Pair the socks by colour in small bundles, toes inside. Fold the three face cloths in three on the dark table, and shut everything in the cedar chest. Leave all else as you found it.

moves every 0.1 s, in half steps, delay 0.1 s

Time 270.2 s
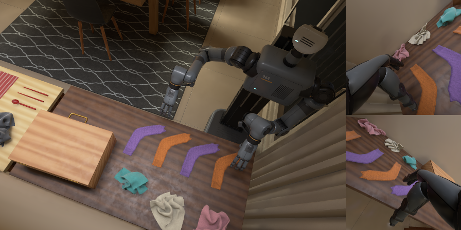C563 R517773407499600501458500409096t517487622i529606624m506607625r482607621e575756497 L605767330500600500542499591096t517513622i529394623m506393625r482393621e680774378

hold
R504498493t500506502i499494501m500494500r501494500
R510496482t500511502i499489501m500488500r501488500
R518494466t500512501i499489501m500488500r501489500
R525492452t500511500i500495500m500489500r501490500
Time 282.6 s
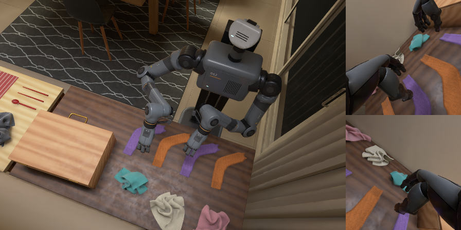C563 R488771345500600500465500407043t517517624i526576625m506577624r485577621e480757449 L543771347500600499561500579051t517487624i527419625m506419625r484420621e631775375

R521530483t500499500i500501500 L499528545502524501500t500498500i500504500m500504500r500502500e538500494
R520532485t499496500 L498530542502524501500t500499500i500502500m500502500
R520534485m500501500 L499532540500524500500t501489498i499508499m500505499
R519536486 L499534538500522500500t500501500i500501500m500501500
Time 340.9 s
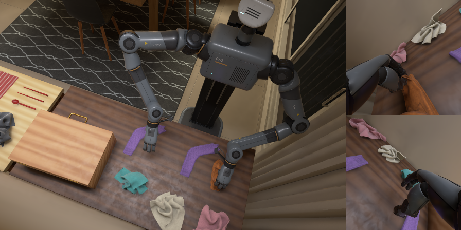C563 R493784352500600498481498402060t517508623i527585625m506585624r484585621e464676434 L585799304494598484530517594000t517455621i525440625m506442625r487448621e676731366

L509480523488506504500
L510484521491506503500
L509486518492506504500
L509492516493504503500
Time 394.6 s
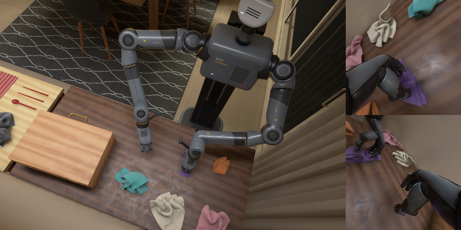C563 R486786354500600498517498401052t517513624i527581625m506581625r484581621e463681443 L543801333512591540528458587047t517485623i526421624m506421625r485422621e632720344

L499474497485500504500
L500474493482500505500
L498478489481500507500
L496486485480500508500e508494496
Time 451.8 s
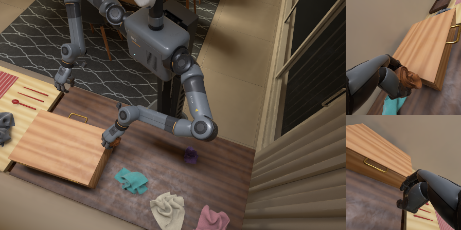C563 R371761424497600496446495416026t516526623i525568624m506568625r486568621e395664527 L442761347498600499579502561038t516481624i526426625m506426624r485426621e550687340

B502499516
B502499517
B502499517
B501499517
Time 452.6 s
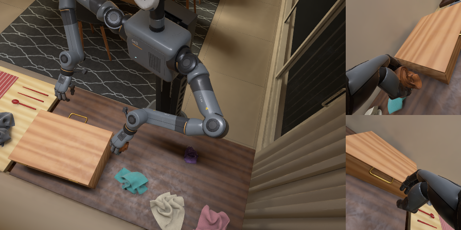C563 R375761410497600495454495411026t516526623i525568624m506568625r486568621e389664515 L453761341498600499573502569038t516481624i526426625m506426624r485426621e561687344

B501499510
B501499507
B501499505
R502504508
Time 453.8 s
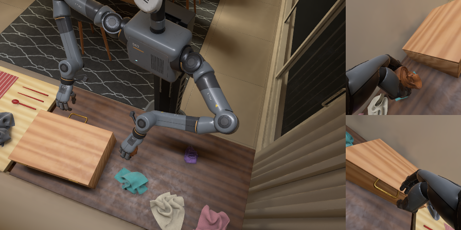C563 R381761394498600495465495407026t516526623i525568624m506568625r486568621e383664500 L467761335499600499564502577038t516481624i526426625m506426624r485426621e574687350

B503500524
B502500521
B501500518
B501500513
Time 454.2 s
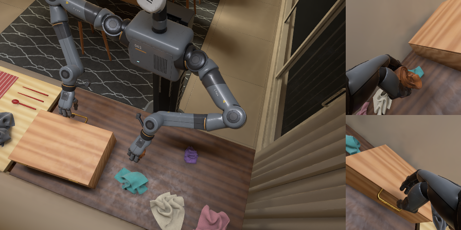C563 R386761386498600495471495404026t516526623i525568624m506568625r486568621e379665489 L476761332499600498559502581038t516481624i526426625m506426624r485426621e580687354

B501500508
hold
hold
hold
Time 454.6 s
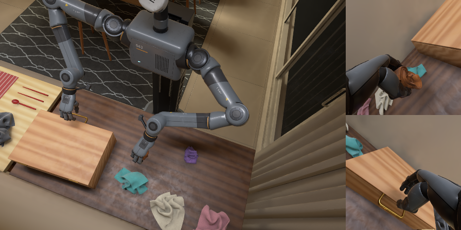C563 R387761383498600495473495404026t516526623i525568624m506568625r486568621e378665485 L478761331499600499557502582038t516481624i526426625m506426624r485426621e581687355

hold
hold
hold
hold
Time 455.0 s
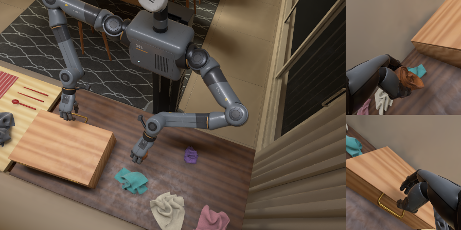C563 R387761383498600495473495404026t516526623i525568624m506568625r486568621e378665486 L477761331499600499558502582038t516481624i526426625m506426624r485426621e581687355

R501502503 L501500503
Rm500499500r500499500 Lt500498500i500501500r500501500
R503504507t500501500r500498500 Lt500494500i500505500m500504500r500505500
R507508512497500501500t501508498i500497499m500498499
R509514518494502501500t500502500i500498500m500499500 Li500504500m500504500r500504500
R510520524493502503500t501505500i500498500m500498500 Lm500501500r500505500
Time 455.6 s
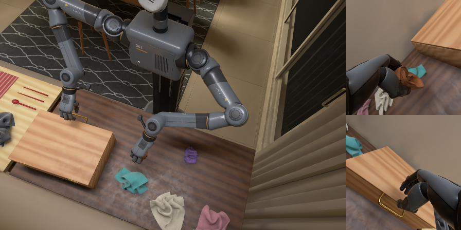C563 R387762384498600494473494404023t517528623i525568624m506567624r486567621e378665486 L477761331499600499558502582031t516477624i526430625m506429624r485430621e581687354

R510524524493502503500t501511497i500494499m500496499 Lt501500500r500502500
R509528523493502500500t500498501i500500501m500501500 Lt500498500i500501500r500503500
R508532517494502501500m500502501 Lt501493498i500504499m500502499r500503500
R505534513496500502500t499492502m500502501 Lt500499500i500501500m500502500r500499500
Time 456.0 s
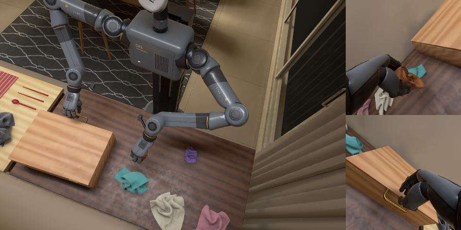C563 R389766388497599489471489405012t518536621i525563624m506564624r486566621e379666487 L477761331499600499558502582029t517476624i525431625m506430624r486433621e581687354

R503534509497500501500
R502532508
R500526507 Lt500501500r500499500
R501518506
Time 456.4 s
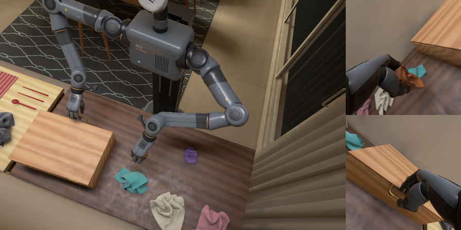C563 R390773389496599487471487405022t517528623i525566625m506566625r486566621e377670485 L477761331499600499558502582026t517475624i525432625m506431624r486432621e581687354

R501510503
hold
R499502504
R501502506497500501500
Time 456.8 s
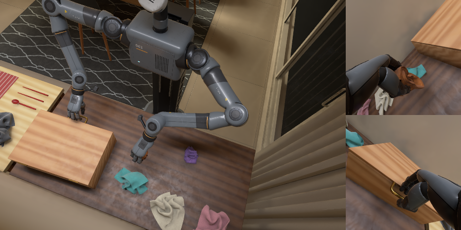C563 R390775389496599487471487405022t517528623i525566625m506566625r486566621e376671484 L477761331499600499558502582027t517475624i525432625m506431624r486432621e581687354

hold
R499502504500500500500 Lt500499500
hold
hold
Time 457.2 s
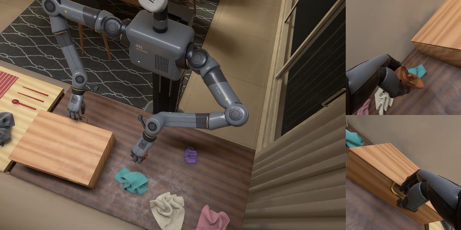C563 R390775389496599486471486405022t517528623i525566625m506566625r486566621e376671484 L477761331499600499558502582027t517475624i525432625m506431624r486432621e581687354

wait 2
L502502504t499499500
R500504507 L504502505
hold
L502502504
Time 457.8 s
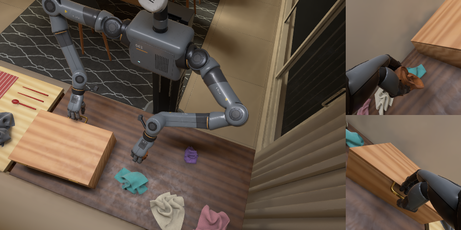C563 R390775390496599487471486405022t517528623i525566625m506566625r486566621e377671484 L477761331499600499558502582026t516475624i525432625m506431624r486432621e581687355

Lt500499500
hold
Lt501499499
R499506504
R501510503
R501516503
R499520502
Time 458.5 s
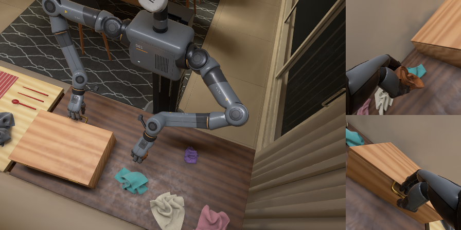C563 R390777390496599487471486405022t517528623i525566625m506566625r486566621e376672483 L477761331499600499558502582026t517474623i525432625m506431624r486432621e581687355

R499524502
R498530503 Lt500500501
R498538503m500503501
R499542502
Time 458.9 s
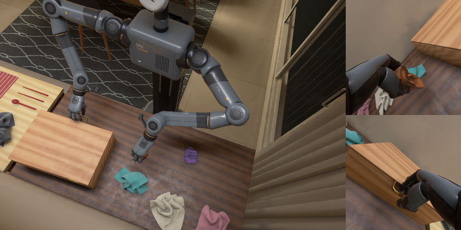C563 R390778389494599484471483406021t517528623i525566625m506564623r486566621e376674482 L478761332499600498558502582026t517475623i525432625m506431624r486432621e581687355

R499546502m500504503
R498546503t500504500i500495500m500502503r500496500
R494506498501500498500t500499500i500500499m500505503r500501500
Rt500499500i500501500m500506504r500501500
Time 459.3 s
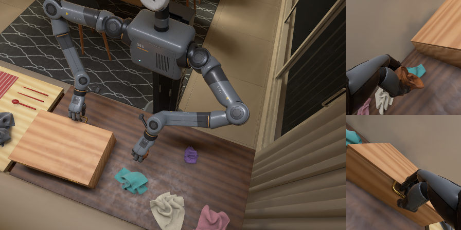C563 R390778389492598482471480406019t517528623i525565625m506562622r486565621e375675482 L478761332498600498558502582026t517475624i525432625m506431624r486432621e581688354

Rm500505502
hold
R498512503i500502500m500508503
R499510502m500508503 Lt500499499
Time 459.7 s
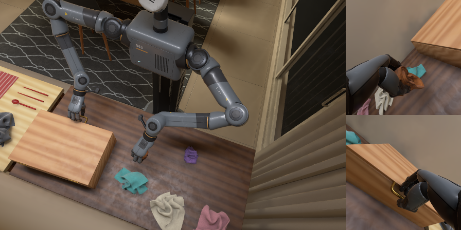C563 R389777388492598481471480406020t517528623i525566625m506563623r486566621e376674483 L478761331499600499558502582026t517475624i525432625m506431624r486432621e581688355

R499508502m500508503
R498508503m500508503
R498506503m500509503
R498504503
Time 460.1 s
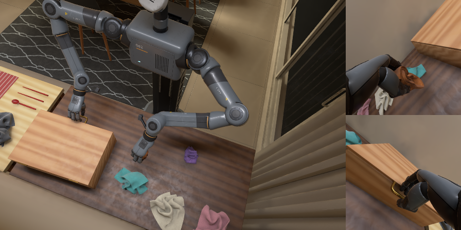C563 R390777389493598482471480406021t517528623i525566625m506564624r486566621e376674483 L477761331499600499558502582026t517474623i525432625m506431624r486432621e581687355

R498504503m500509502
R498502503
R498500503498500499500
R498498503494500501500
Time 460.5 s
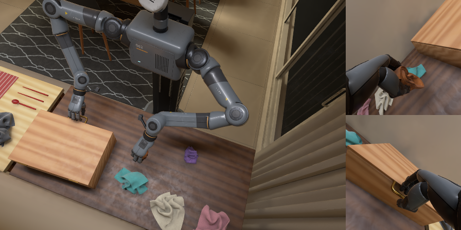C563 R390777389493598482471481406023t517528623i525566625m506567625r486566621e376673483 L477761331499600499558502582026t517474623i525432625m506431624r486432621e581687355

R498494503491500503500 Lt500500501
R498492506486500503500m500503501
R500496507483498503500m500501500
R502500508479498505500m500496499
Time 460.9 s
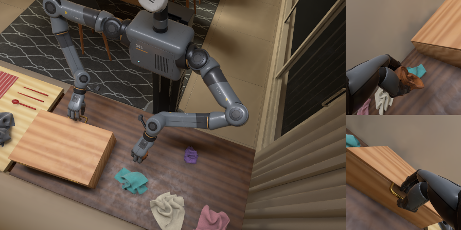C563 R389775389491596474471473408026t517528623i525566625m506573626r486566621e376673485 L477761331499600499558502582027t517475624i525432625m506431624r486432621e581687355

R503504507477500506500m500494498
R501508506477500506500
R501510506479500505500
R501510506484500506500 Lt500499499
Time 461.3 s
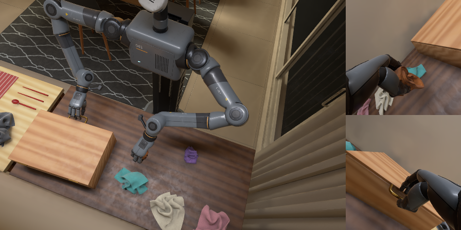C563 R389776389487590458473456414023t517527623i525566625m506567625r486566621e376677484 L477761331499600499558502582026t517475624i525432625m506431624r486432621e581687355

R501512506491500503500
R501514503494500501500
R502514504497500501500
R501514503497500501500 Lt499500500
